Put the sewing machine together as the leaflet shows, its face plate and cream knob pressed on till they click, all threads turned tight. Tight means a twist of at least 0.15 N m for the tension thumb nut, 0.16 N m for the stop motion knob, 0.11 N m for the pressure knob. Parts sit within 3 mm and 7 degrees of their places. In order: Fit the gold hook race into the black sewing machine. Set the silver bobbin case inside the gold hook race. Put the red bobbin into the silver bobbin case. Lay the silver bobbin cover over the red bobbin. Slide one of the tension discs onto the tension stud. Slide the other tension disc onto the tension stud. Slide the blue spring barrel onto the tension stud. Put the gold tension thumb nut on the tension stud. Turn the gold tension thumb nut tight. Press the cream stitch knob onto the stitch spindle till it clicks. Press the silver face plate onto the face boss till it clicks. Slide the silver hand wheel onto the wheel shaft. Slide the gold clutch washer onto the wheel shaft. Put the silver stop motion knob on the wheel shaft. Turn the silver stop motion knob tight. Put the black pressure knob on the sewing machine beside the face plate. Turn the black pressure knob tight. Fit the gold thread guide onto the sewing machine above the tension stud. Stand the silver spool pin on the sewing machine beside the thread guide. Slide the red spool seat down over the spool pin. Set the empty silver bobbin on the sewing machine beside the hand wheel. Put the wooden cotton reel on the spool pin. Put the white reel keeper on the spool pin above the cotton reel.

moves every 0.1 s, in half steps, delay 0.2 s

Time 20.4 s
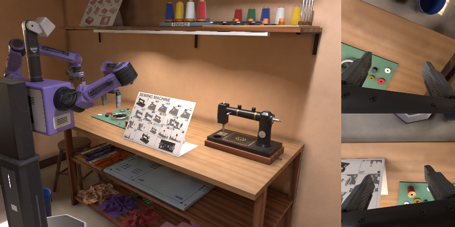C517 R419615655500600500414500550094e452554578 L349608727500600500414500551094e274534695

hold
E507499
E526498
E555496
E587494
E616492
E640490
E657489
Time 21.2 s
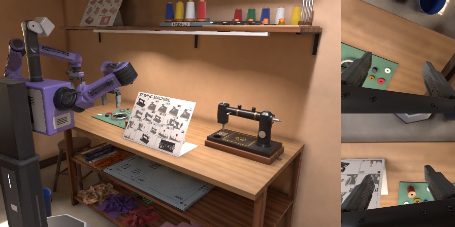C517 R419615655500600500414500550094e452554578 L349608727500600500414500551094e274534695

E666488
E666488
E658489
E640490
E616492
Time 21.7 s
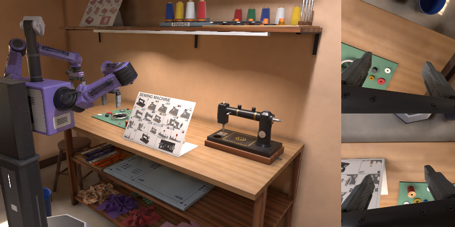C517 R419615655500600500414500550094e452554578 L349608727500600500414500551094e274534695

E584494
E551496
hold
hold
hold
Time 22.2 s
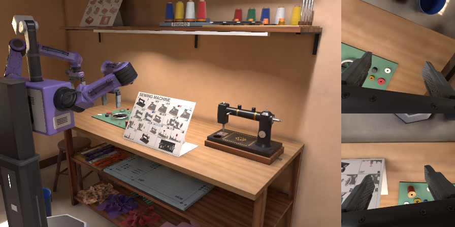C517 R419615655500600500414500550094e452554578 L349608727500600500414500551094e274534695

hold
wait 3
R500492500e500492500 L500492500e500492500
R500480500e500480500 L500480500e500480500
R500464500e500464500 L500464500e500464500
R500448500e499450499 L500448500e499450499
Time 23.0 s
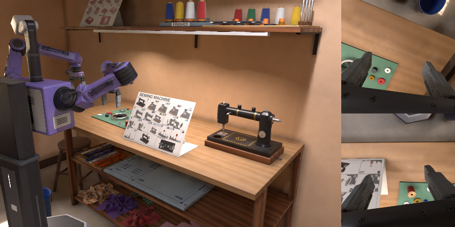C517 R419614655500600500414500551094e452554578 L349607727500600500414500551094e274533695

R500432500e499440499 L500432500e499442496
R500430500e497438497 L500430500e499438496
R500434500e499438499 L500434500e500440497
R499440499e500440500 L499440499e500442500
R500442500e500442500 L500442500e500442500
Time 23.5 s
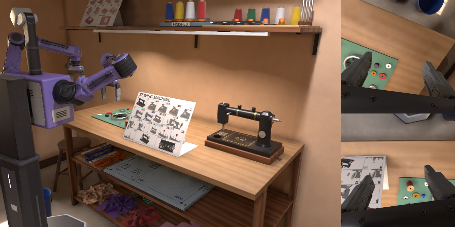C517 R419602655500600500414500551094e451543577 L349596727500600500414500551094e274523694

R500444500e500442500 L500442500e500442500
R500444500e500444500 L500444500e500442500
R500444500e500442500 L500444500e500442500
R500444500e500442500 L500444500e500442500
R500442500e500442500 L500442500e500442500
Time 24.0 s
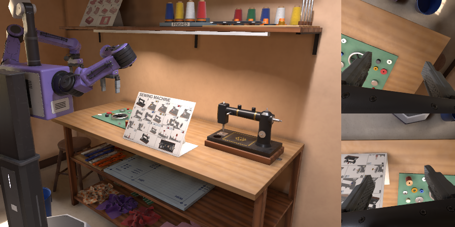C517 R419591655500600500414500550094e451532577 L349584727500600500414500551094e274511694

R500444500e500444500 L500444500e499442501
R500450500e503446500 L500452500e500444503
R500464500e504458502 L499464499e500456506
Le500472503
L500492500
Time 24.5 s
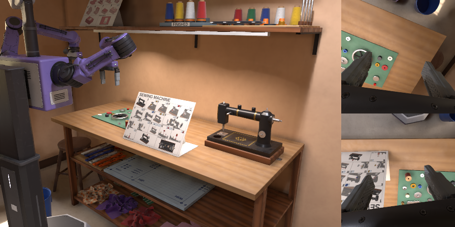C517 R419581655500600500414500550094e452521578 L349574727500600500414500551094e274500694

hold
hold
hold
hold
B500500499
B501500496
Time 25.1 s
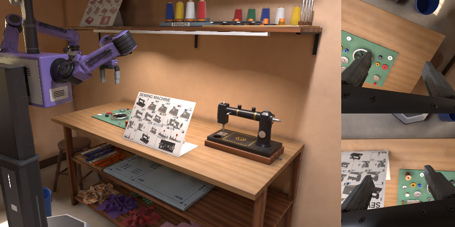C517 R419580655500600500414500551094e452520578 L349573727500600500414500551094e274499695

B502500490
R500500500 B503500482
B504500475
R501500499 B506500469
B507500463
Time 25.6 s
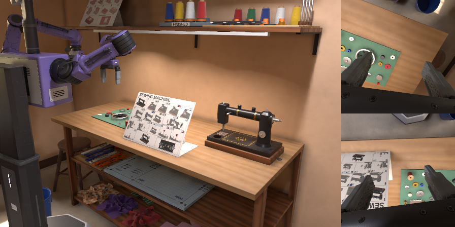C517 R421580652500600500416500554094e451520573 L355573727500600500416500554094e279499698

R501500499 L503500500 B508500457
B509500452
B511500447
B512499441
R501500498 B512499436
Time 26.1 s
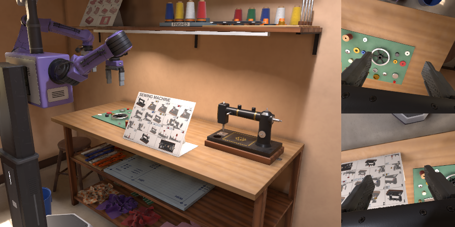C517 R430580639500600500426500567094e448520557 L377573725500600500426500567094e297499708

B512499432
L501498498 B513499429
L499498497 B515499424
B516499421
B516499418
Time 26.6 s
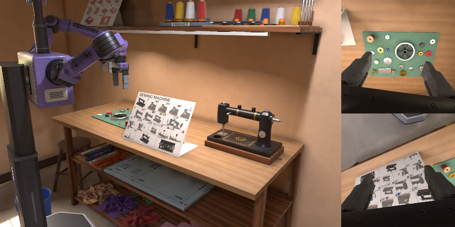C517 R440580618500600500444500583094e437520534 L410573714500600500444500583094e328499717

L503500499 B516499415
B516499413
B517498412
B517498411
R500500498 B517498410
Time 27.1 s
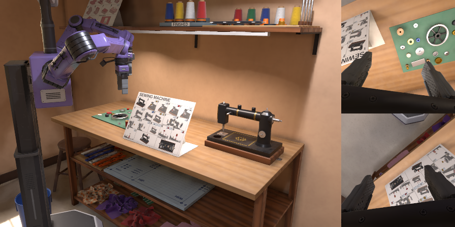C517 R445580589500600500472500596094e417520510 L445573690500600500472500596094e369499718

B517498411
B517498411
B517498412
B516498413
B516498415
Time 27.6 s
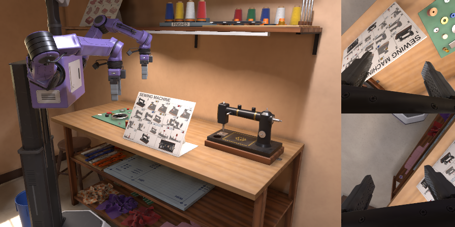C517 R441580559500600500504500600094e388520493 L473573654500600500504500600094e409499705

B516498418
B516498421
B515498424
B514499427
B513499431
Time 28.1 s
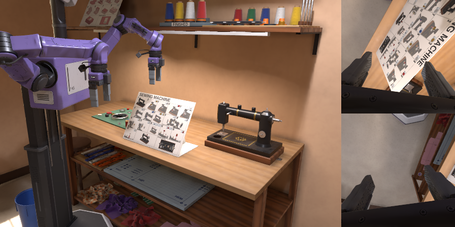C517 R428580533500600500533500594094e359520486 L487573615500600500533500594094e441499682

B512499435
B511499439
L500500503 B510499444
B509499450
R500498503 B508499455
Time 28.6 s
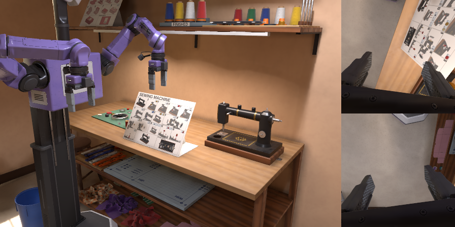C517 R414580517500600500554500584094e335520487 L489573583500600500554500584094e460499659

B507499461
B506499467
R502500501 B505499474
B504499480
L500500503 B502499486
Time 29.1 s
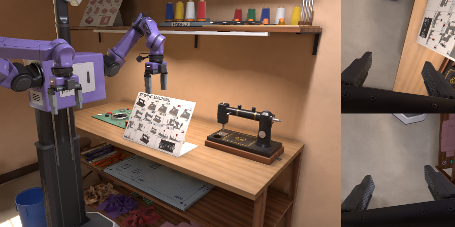C517 R404580509500600500565500576094e322520490 L487573565500600500565500576094e468499644

R502500501 B501499492
hold
R500498503 L500498503
hold
hold
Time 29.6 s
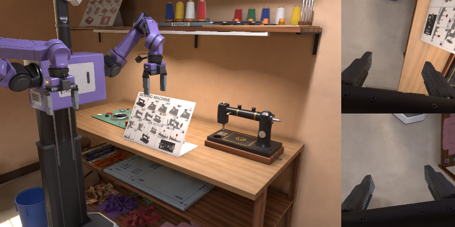C517 R402580508500600500567500575094e320520491 L487573562500600500567500574094e470499641

L500500500
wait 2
L512488494499494502500 B500500500
L530476485499488504478
L559452469500478507500
L583434456499468509483
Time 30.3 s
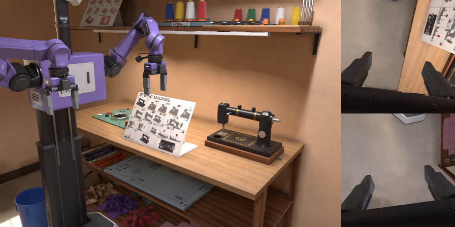C517 R402580508500600500567500575094e320519491 L488572561500600500565501576076e470499641

L602422450499460512500
L613422456498454513500e515530420
L619448482498448516500e527542435
L622482516499442519500e539550459
L621522555499436522500
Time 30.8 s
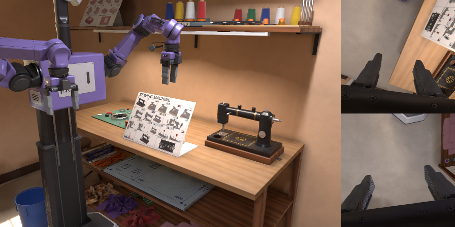C517 R402580508500600500567500575094e320520491 L507559553491600498543505590059e472503628

L619550585500432524500
L614570606501430523500
L607578616503430524500
L597582622504430522500
L590586626505430523500
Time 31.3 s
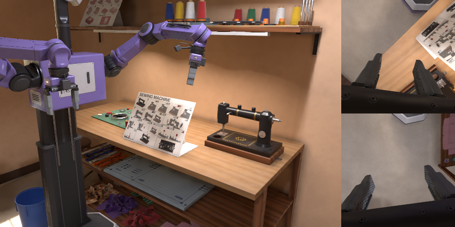C517 R402580508500600500567500575094e320520491 L530567567478597491498508600059e481512630

L579588630506432522500e540556558
L571588634506432522500
L563590641508434520500
L555590643510434520500
L544590647510434520500
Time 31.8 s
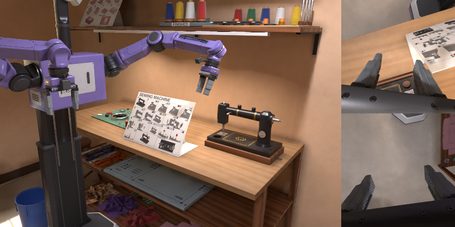C517 R402580508500600500567500575094e320520491 L545584592469593483453501588059e488523641

L536590649512434518500
L527588652512436518500
L518588653514438518500
L507586655514438518500
L500584658516438516500
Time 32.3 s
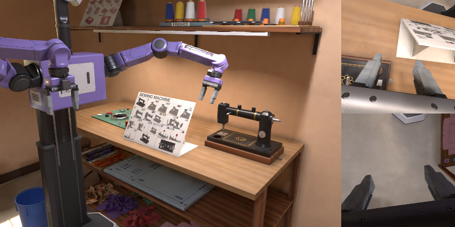C517 R402580508500600500567500575094e320520491 L553601621466591475421487560059e491532653

L489582659517438517500
L482580659518440516500e489538573
L472576659520442517500
L465574659518442516500
L457570659521444515500
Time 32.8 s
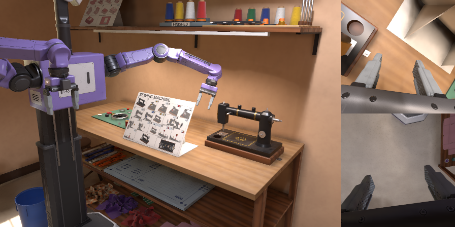C517 R402580508500600500567500575094e320520491 L551617652467590471406473521059e490540666

L449566658521444515500
L440562656521446515500
L433558656524446515500
L425554656524448515500
L418550655526448516500
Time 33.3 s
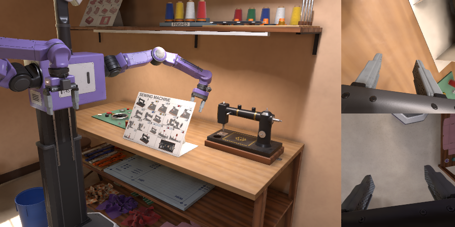C517 R402580508500600500567500575094e320520491 L542630683469591471409463481059e485545679

L410544652526448516500
L403538652527450514500
L396532649530450514500
L388526649530452514500
L384518645531452515500
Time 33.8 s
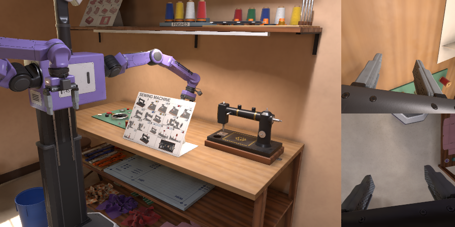C517 R402580508500600500567500575094e320520491 L525639713469592476426461445059e480546687

L379512645531452515500
L375504640533454516500
L371498636534456514500
L368492629534458514500
L364486624534460514500
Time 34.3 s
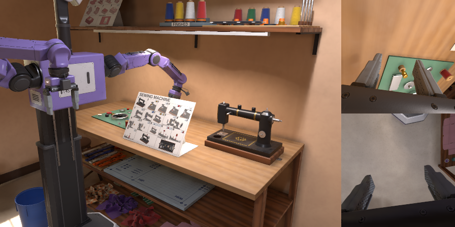C517 R402580508500600500567500575094e320520491 L501641740467593484452469418059e477547691

L362478620536460516500
L357472617536462516500
L359466611536462516500
L362462603534466514500
L386466583528472513500
